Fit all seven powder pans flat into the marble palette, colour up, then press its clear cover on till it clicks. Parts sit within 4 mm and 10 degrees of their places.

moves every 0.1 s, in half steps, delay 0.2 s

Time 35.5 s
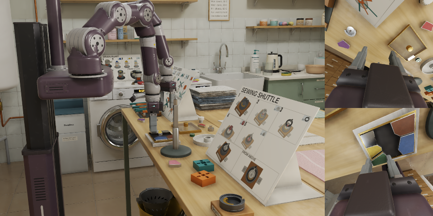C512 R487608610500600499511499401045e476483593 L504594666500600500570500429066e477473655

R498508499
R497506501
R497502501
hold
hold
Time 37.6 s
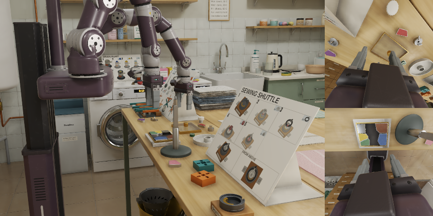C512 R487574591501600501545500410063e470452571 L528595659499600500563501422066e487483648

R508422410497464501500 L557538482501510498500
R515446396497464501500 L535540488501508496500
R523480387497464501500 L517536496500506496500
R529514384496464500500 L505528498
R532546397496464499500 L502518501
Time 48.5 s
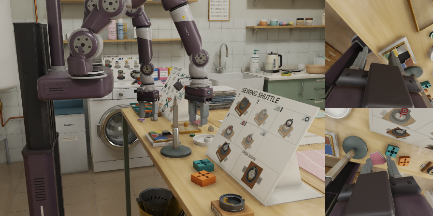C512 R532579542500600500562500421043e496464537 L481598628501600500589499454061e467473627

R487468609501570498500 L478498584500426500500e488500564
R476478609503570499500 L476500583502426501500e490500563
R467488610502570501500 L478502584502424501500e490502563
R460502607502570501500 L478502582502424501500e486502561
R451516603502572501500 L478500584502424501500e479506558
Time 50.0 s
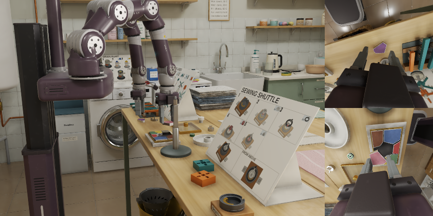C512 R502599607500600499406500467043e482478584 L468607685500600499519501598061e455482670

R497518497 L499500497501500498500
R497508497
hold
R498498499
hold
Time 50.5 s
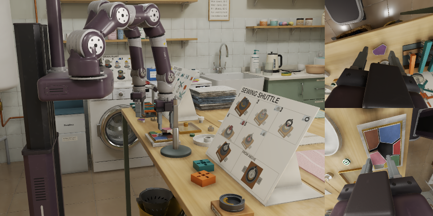C512 R501606607500600500403500475043e483484587 L468609685500600500518500598061e455485671

hold
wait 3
R498498495 L500496496
hold
hold
hold
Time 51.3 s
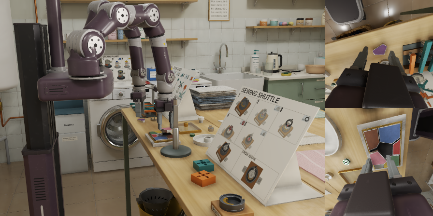C512 R501605607500600500403500475043e483484587 L468609684500600500518500598061e455485671

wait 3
R501506498 L504506500
R500512500 L509516499
R500510500 L507520498
R499508497 L503520499500502500500
R497510497 L500518500
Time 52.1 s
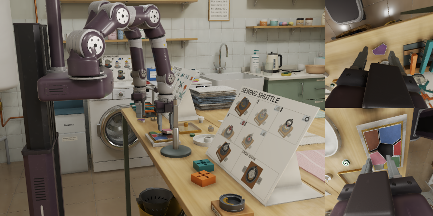C512 R501607607500600500403500475043e484486587 L469611685500600500518500598061e456487671

R499510497 L498512499
R500508500 L499504497
R502504501
hold
R499500497
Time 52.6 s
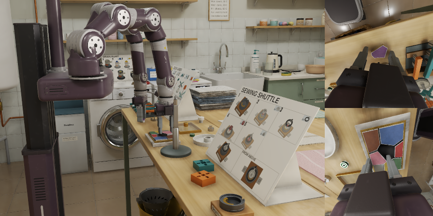C512 R501610607500600500403500475043e484488588 L470615685500600500519500598061e458491672

hold
hold
R498498499500500500510 L498498499500500500460
R498498499500500500508 L498498499500500500460
R499498497 L499498497500500500460
L499498497500500500490
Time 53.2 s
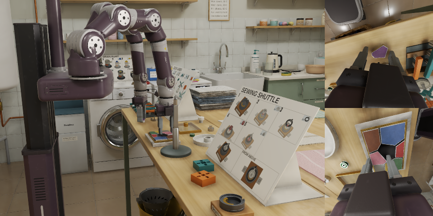C512 R501610608500600500403500475045e485489588 L470615685500600500519500598059e458491672

R499496497 L499498497500500500490
R499484497 L499498497501500498490
R499466497 L499496497
R499440497 L498484499
R496416494 L499468497500502500500
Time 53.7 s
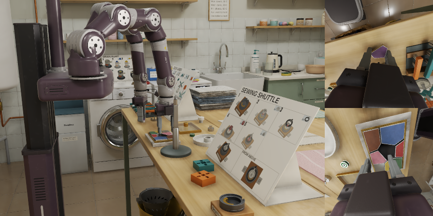C512 R502609608500600500403500475051e484487587 L470616685500600500519500598042e458491672

R491396484 L500448494502516501500
R485386468 L502432484502532501500
R478388448 L510434465499550502500
R474396436e460408439 L515444446499566502500
R472400431e453412434 L520456433500572500500e506462447
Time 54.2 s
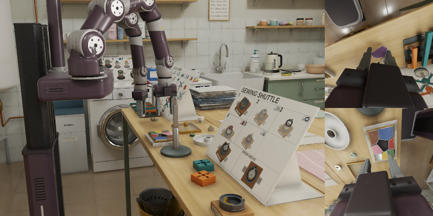C512 R500585604500600500403500475051e478467580 L470605684501600501531499595041e456481669

R469402425 L525468426498574499500
R473412416 L525478422497574501500
R479424406 L525482420498574499500
R490446390 L526486418498574499500
R499466379 L525488420498572499500
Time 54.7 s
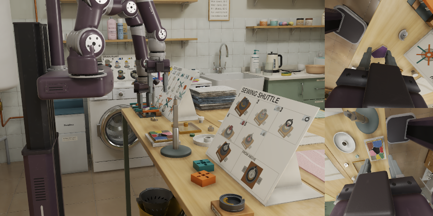C512 R493558585501600501403501474051e464443559 L476594666500600501583500555041e458471654

R506480376 L525490420498572499500
R510490377 L526490418500574500500
R509494385 L528492419500574500500
R509496396 L526494418497574501500
R508498415 L525498420497572501500
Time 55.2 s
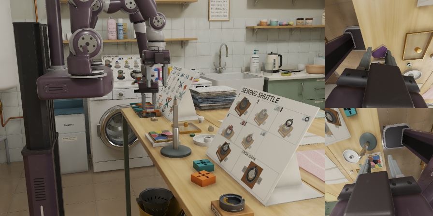C512 R494549553500600501403500474051e455436541 L483591644500600501599500488041e462468639

R506498431 L525500420498572499500
R502498451 L525504422498574499500
R502498468 L525508422498574499500
R500498485 L523516421497572501500
R498498495 L521524425497570501500
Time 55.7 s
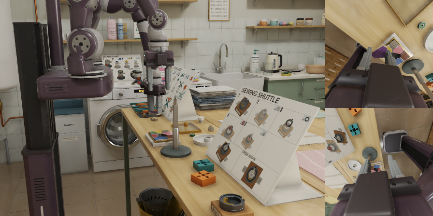C512 R496549532500600501403500475051e455436533 L490591622500600501568501427041e466469624

L519528435498566499500
L516532448496558499500
L510534463498544499500
L507534477499532497500
L503530488499522497500
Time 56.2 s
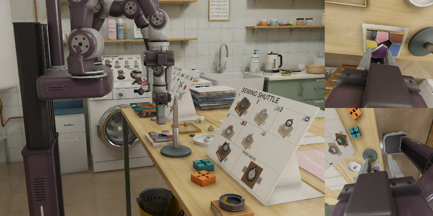C512 R496549529500600500403500475051e456436533 L496598603499600500512501401041e471476611

L500524496498510499500
L498512499
hold
hold
hold
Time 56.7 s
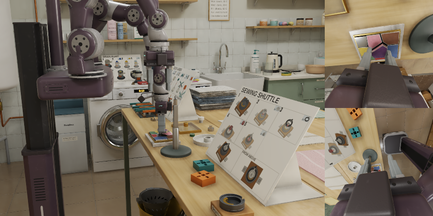C512 R496549529500600499403500475051e456436533 L497605600500600500495500400041e474483609

hold
R499498504 L497500503
hold
R497498503
L499498502
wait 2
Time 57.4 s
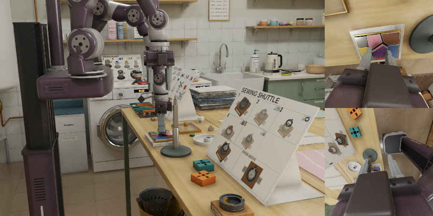C512 R496549530500600499403500474051e456436533 L497605600500600500495500400041e474483609

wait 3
L494504498500502500500
L491510496500504500500
L493512497
L496510499
L496510500
L497510501
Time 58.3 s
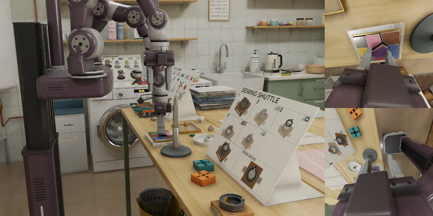C512 R496549530500600499403500474051e456436533 L496607599500600500493500400041e474485608

L497508501
L497506501
hold
hold
hold
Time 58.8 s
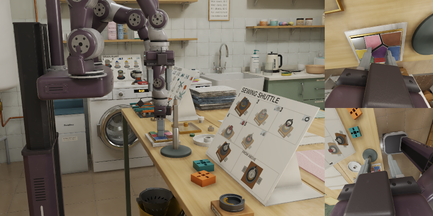C512 R496549530500600499403500475051e456436533 L496610599500600500493500400041e475487608

L497498501500500500510
L497498501500500500508
hold
hold
L499490502
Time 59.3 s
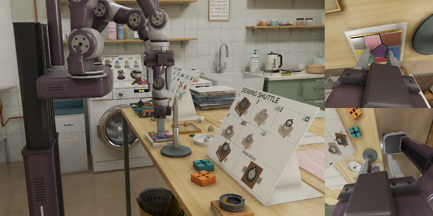C512 R496549530500600499403500475051e456436533 L496610599500600500493500400049e475487608

L499476502e487484506
Re501500498 L507462514500498500490
L523450539500494500500
L543454566500486500500
L557472589500480500500
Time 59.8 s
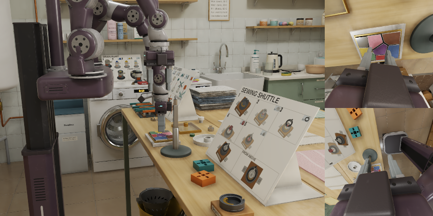C512 R496549530500600500403500475051e455436533 L498604602500600500494500400039e473484609

L567486602502478501500
L570494605502476501500
L565500601503476499500
L556504591503480499500
L548510575503484499500
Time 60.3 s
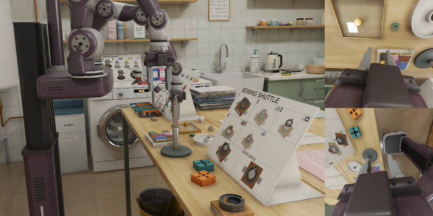C512 R496549530500600500403500475051e456436533 L515599627500600499514499401039e478481626

L538514560503486499500
L525518540503490499500
L512520520
L503516508
hold
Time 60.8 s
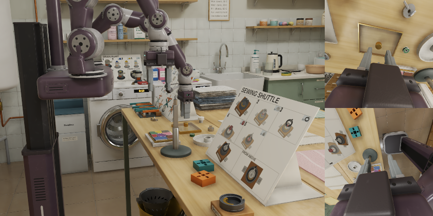C512 R496549530500600499403500475051e455435533 L526602643500600500526500404039e484490637

hold
L497500501
hold
hold
hold
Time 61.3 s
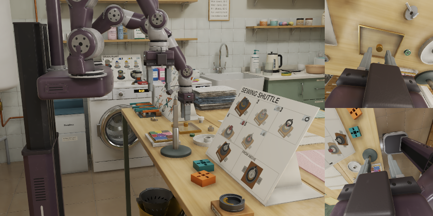C512 R496549530500600499403500474051e455435533 L526604643500600500526500404039e484492638

L498508499
L499520497
L499528497
L499530497
L499524497498502499500
L498516499
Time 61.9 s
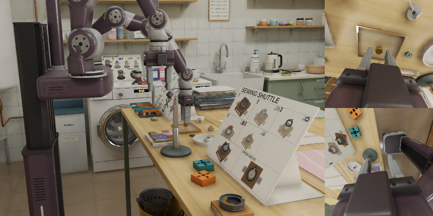C512 R496549530500600499403500475051e455435533 L527608643500600500526500404039e485495638

hold
L498500499
hold
hold
L497498501500500500461
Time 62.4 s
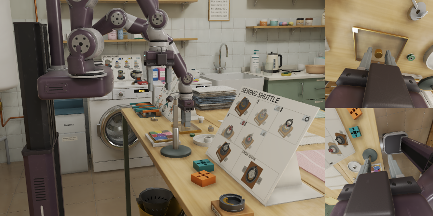C512 R496549530500600499403500475051e455435533 L527613643500600499526500403039e486499638

hold
hold
hold
L500496500
L500484500
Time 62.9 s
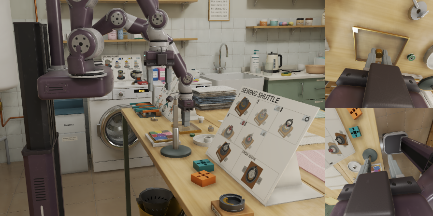C512 R496549530500600499403500475051e455435533 L527613643500600500526500403021e486499638

L498468499
L494446493
L485432483
L466434454
L450444426
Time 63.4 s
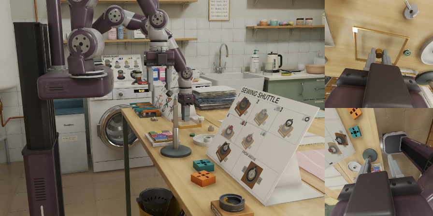C512 R496549530500600499403500475051e455435533 L526604642501600500525499403021e485493637

L437464410
L431484404
L431496404499502502500
L434502407
L440510418
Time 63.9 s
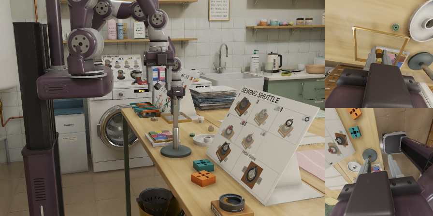C512 R496549530500600499403500475051e456436533 L511594620501600501526500403021e476477625

L448516430
L460522448
L471528465
L484528481
L494520493
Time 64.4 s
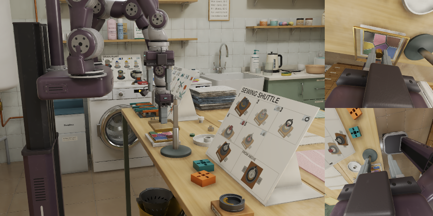C512 R496549530500600499403500474051e456436533 L498598602500600501525501403021e471477611

L498510499
L497502501
hold
hold
hold
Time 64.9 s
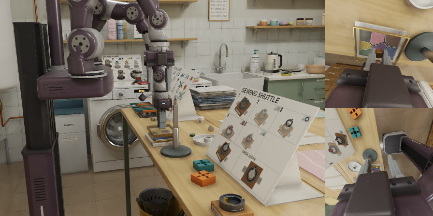C512 R496549530500600499403500475051e456436533 L497603600500600500525500403021e472481609

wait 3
L495504502499500497500
L493512506496500494500
L493514506497500492500e493512506
Re501500498 L495512502497500492500e490510503
L496508500498500495500
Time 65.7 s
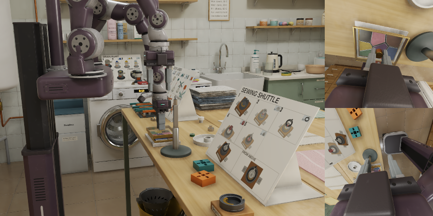C512 R496549530500600500403500474051e456436533 L496605601502600498525498403021e472482609

L497506501
L503502499
L506498496
L503500497501500503500
L500504500502500505500
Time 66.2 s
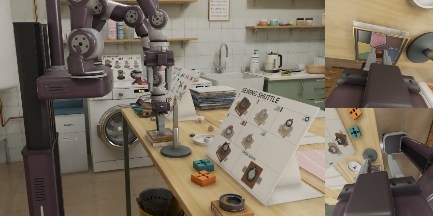C512 R496549530500600499403500475051e456435533 L496607600505600497525496403021e472484610

L500506500502500505500
L499504502502500505500
L497504501
L497504501
hold
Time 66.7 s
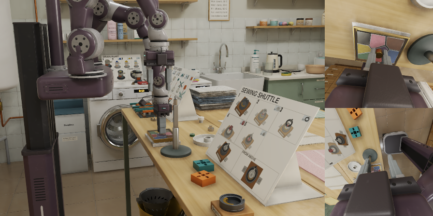C512 R496549530500600499403500474051e456435533 L497608600500600500525499403021e473486609

hold
L497506501
L497512501
L497516501
L497522501
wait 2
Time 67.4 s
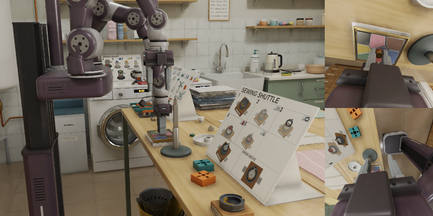C512 R496549530500600499403500474051e456435533 L497609600501600500525500403021e474486609

L497512501
L497504501
L497498501
L497494501
hold
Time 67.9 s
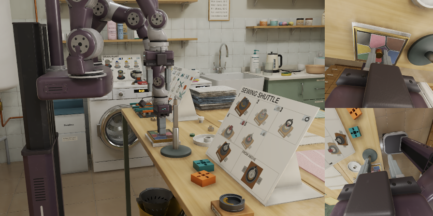C512 R496549530500600499403500475051e456436533 L497609600501600500525500403021e474486609

hold
hold
L497496501499500502524
hold
L497486501
L497472501
